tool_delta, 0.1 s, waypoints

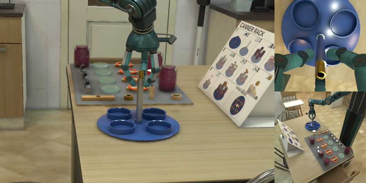R 29 369 1278, 0 100 0, -18 0 -98, 25, tips 0 -21 153, 18 11 152, -18 10 153. Base. Camera 509, 2 30 95, 100 -5 0

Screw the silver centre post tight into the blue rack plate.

R500500500500500512488t500506500i495497500m505497500 B500500500
